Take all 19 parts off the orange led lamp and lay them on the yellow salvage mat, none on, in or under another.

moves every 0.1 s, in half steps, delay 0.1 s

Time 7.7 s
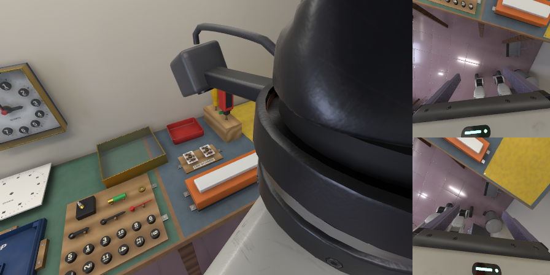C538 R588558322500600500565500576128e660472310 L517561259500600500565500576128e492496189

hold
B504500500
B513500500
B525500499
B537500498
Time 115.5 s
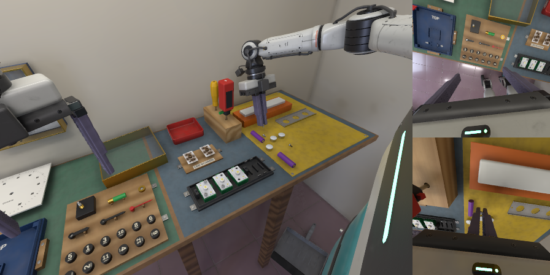C538 R549608401515594469590500544008e594528372 L444561292500600500566500575128e436499218

hold
hold
hold
R500516500
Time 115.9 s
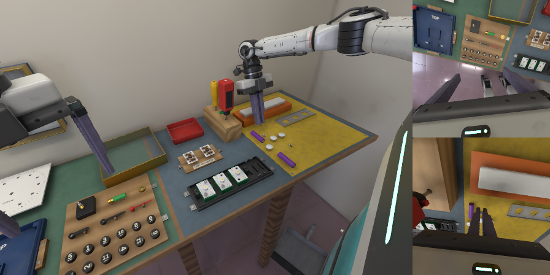C538 R548608401515594470590500544008e593528372 L444561292500600500566500575128e436499218

R500530500
R500536500
R498532501500500500512
R498518501
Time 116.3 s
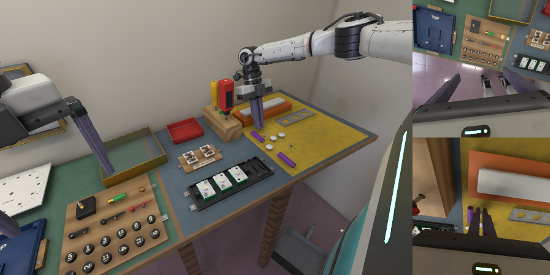C538 R548615401515594469590500544008e591531372 L444561292500600500566500575128e436499218

R500506500
R500502500
hold
R500500500
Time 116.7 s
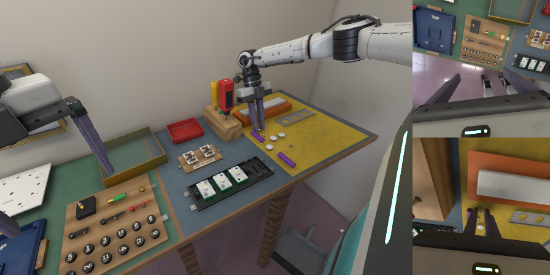C538 R548616401515594469590500544020e591532372 L445561292500600500566500575128e436499218

hold
hold
hold
hold
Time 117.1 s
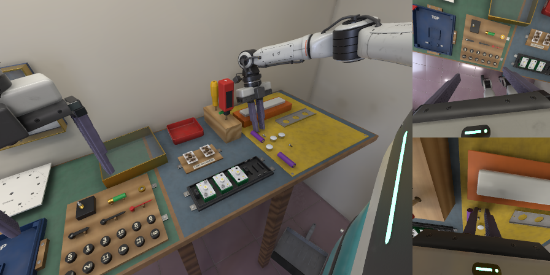C538 R548616401515594469590500544020e591532372 L444561292500600500566500575128e436499218

R500498500
R500486500
R501470497
R510456481501498502500
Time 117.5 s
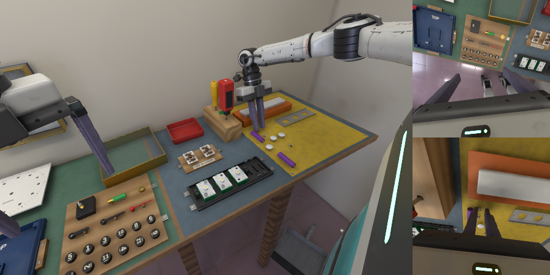C538 R548613401515594469590500544020e592530372 L444561292500600500566500575128e436499218

R520450460504498503500
R526466434506500503500
R519488413509502504500
R491500405510500506500e557484488
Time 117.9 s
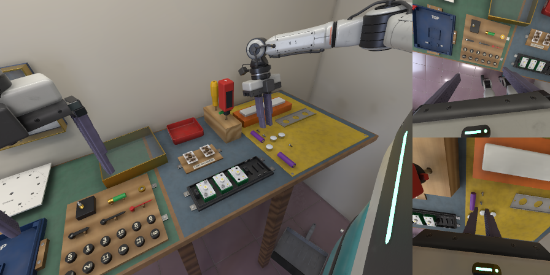C538 R553606387513596475590500545020e610526370 L445561292500600500566500575128e436499218

R459502411510500506500
R440500416509500504500
R430500419507500505500
R431502421508500507500
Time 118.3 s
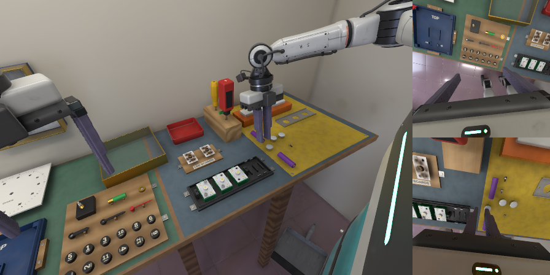C538 R541606369509598483589499545020e608525371 L444561292500600500566500575128e436499218

R431502421510500506500
R431500421509500504500
R429500422507500505500
R430500424508500507500
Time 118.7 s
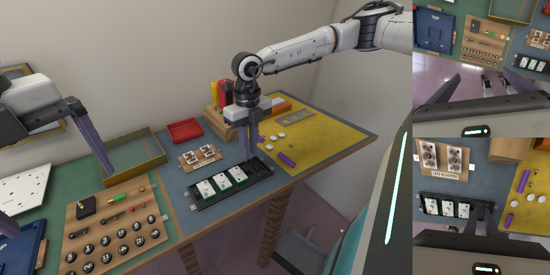C538 R526606351505599491589499545020e595527372 L444561292500600500566500575128e436499218

R430500424510500506500e416500499
R434500426510500506500
R439500433507500505500
R458500450505500504500
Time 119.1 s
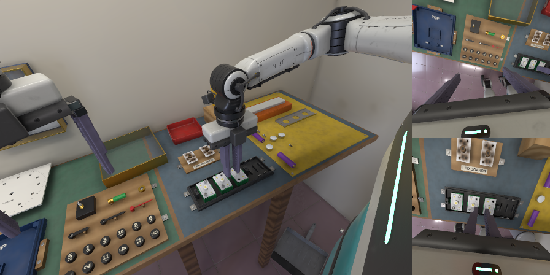C538 R510606334501600499589500545020e576528371 L444561292500600500566500575128e436499218

R473500471504500503500
R488500486
hold
hold
